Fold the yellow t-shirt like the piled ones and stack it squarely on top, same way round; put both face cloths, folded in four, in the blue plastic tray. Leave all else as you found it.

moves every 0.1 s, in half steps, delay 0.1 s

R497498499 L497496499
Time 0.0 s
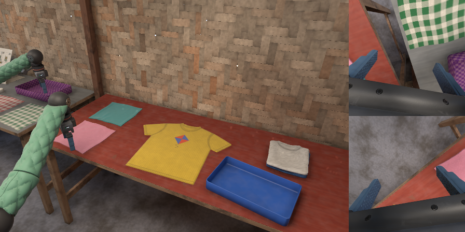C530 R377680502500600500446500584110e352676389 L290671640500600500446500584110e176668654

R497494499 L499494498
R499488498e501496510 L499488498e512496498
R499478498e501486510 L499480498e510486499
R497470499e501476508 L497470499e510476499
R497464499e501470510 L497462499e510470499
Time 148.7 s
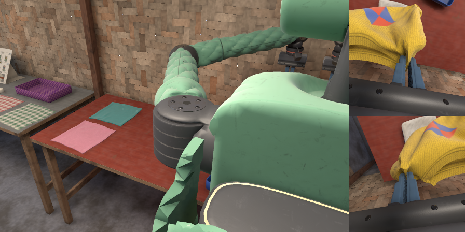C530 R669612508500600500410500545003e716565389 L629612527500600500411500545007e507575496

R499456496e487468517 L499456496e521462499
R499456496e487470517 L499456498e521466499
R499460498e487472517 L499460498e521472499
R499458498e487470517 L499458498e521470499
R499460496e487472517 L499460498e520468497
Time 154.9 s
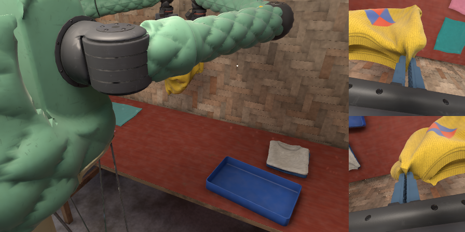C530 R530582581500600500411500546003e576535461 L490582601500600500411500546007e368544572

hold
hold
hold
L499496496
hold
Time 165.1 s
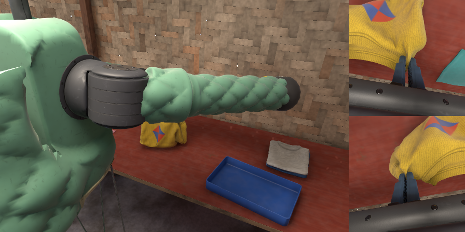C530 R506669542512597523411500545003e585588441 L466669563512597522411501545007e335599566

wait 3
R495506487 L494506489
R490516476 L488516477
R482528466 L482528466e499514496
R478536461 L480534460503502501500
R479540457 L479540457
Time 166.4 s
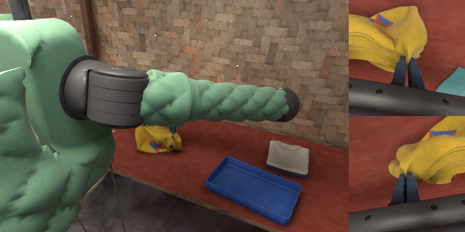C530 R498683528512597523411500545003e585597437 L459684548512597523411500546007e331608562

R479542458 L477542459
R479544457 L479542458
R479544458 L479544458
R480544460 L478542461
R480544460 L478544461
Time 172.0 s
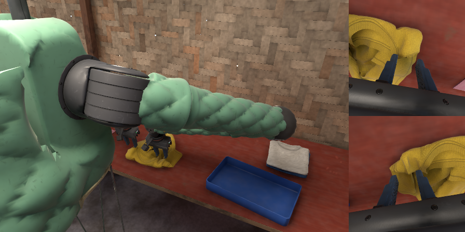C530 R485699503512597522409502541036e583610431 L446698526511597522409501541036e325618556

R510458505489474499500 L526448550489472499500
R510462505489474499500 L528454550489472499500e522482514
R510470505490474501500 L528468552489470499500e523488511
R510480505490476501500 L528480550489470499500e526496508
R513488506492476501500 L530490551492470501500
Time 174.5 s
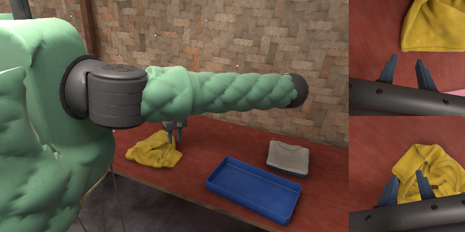C530 R501687514500600500410500456032e588584436 L482687579500600500420499440040e357618561

R498548501501494497500 L493548498502490499500
R497554499 L491552499502490499500
R496552499500496500500 L491552499501490497500
R496552499500494500500 L492552496499490498500e513524487
R498552501 L493550498500490500500
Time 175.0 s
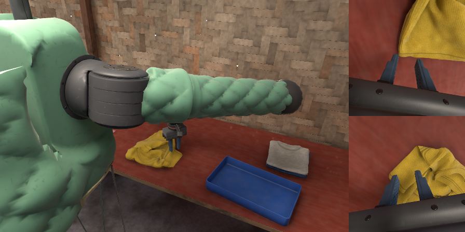C530 R501700514500600500412500452032e586591438 L481700579500600500425500434034e357625558

R498552501502496499500 L493552498500488500500
R497550499500496500500 L492550496502490499500
R497540499500496500500 L493540498502492499500
R498526501500496500500e488514515 L495526498500494500500
R497512499e492506513 L497510499
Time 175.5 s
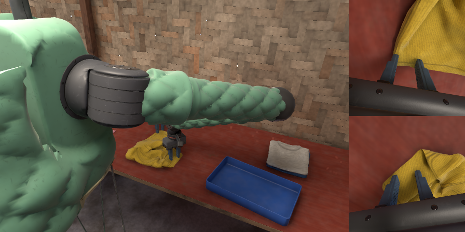C530 R500714515500600500414500448032e583598440 L479714579500600500431500427034e357631555

hold
hold
hold
R499498498
L499498498
R499500498 L499500498
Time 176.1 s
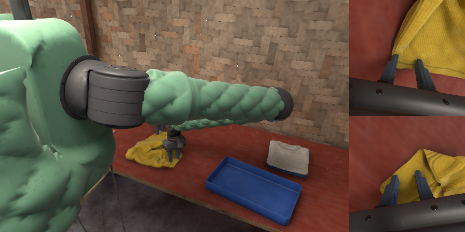C530 R500715515500600500415500448032e582598441 L479715579500600500432500426034e357632555

L499502498
R497502499 L497502499
R497502499 L497502499
hold
R499500498 L499502498
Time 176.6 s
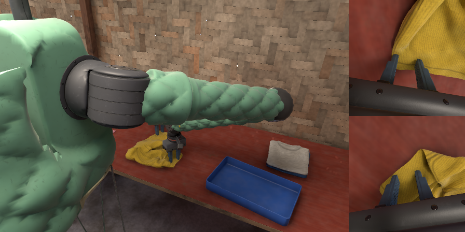C530 R500716515500600500415500448032e582599441 L479716579500600500432500426034e357632554

hold
hold
R499502498 L499502498
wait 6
R499500498501500497495 L499502498501500497493
R499498498501500497490 L499502498501500497490
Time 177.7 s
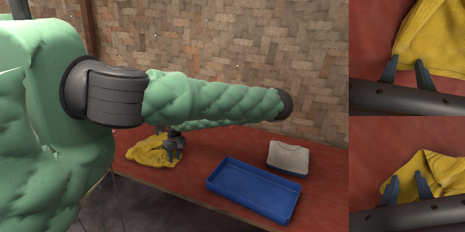C530 R500716515500600500415500448032e582599441 L479717579500600500432500426034e358632554

R497498499500500500490 L497502499500500500490
R499498498500500500497 L497502499500500500491
hold
hold
hold
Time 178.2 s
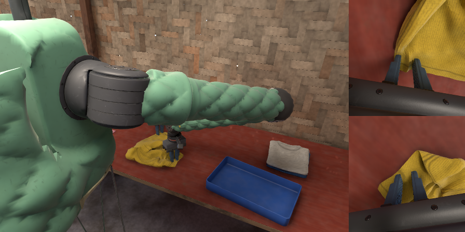C530 R500716515500600500415500448019e582599441 L479717579500600500432500426023e358632554

R497498499499500498494 L497502499500500500493
hold
hold
R500500500500500500495 L499502498502500499495
hold
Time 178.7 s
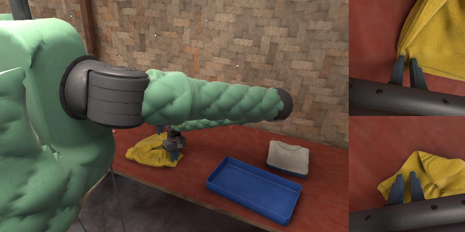C530 R500716515501600500415501448013e582599441 L479717579500600500432500426013e358632554

R497498499500500500497
hold
R499498498502500499506
hold
R499498498500500500500
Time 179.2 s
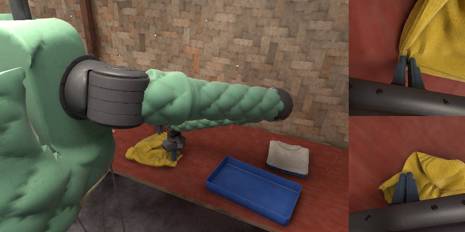C530 R500716515501600500415501448002e582599441 L479717579500600501432500426007e358632554

hold
hold
R497500499500500500495 L497502499499500498495
hold
hold
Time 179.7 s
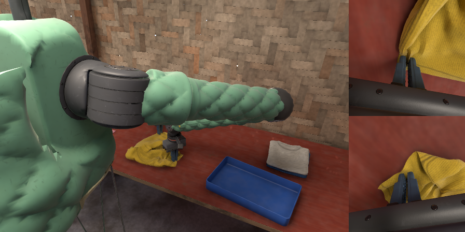C530 R500716515500600500415500448005e582599441 L479717579500600501432500426007e358632554

L499502496500500500500
hold
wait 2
R499490498 L497494497
R499484498 L497486497
R497476499500502500500 L497478499498502501500
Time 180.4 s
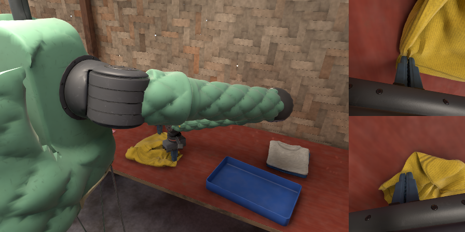C530 R500716515500600500415500448001e582599441 L479716579500600500432500426002e358632554

R495470498500506500500 L499470498498504501500
R495466498500508500500 L499466498500508500500
R495466498500508500500 L497466499500510500500
R495466498500510500500 L498470501500510500500
R493466498500510500500 L501472502500508500500
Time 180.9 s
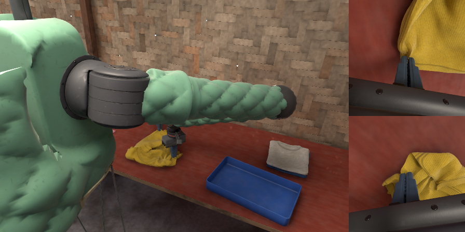C530 R500709514500600500412500452001e584595440 L479710579500600500429500430002e356630556

R493468498500508500500 L501472504500508500500e515484507
R491468499500508500500 L501470504500510500500
R490468497500510500500 L502470506500510500500
R490468495500510500500 L501474504500510500500
R490474497500506500500 L499478504500508500500
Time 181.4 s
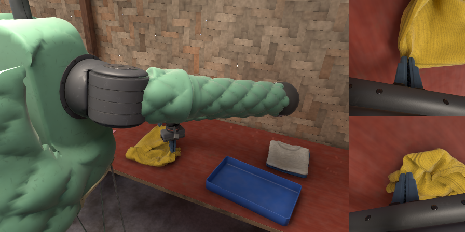C530 R498701514500600500408500460001e585592439 L480703580500600500423500436002e356626558

R493482498500504500500 L499484503
R497490499 L501490502500502500500
hold
hold
hold
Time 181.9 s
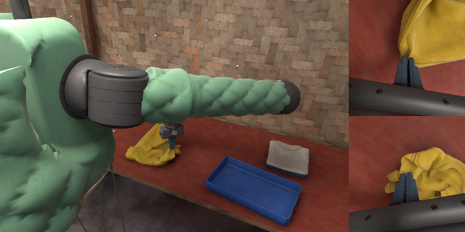C530 R497697514500600500407500463001e585591439 L480700581500600500421500439002e357624559

hold
hold
hold
hold
hold
hold
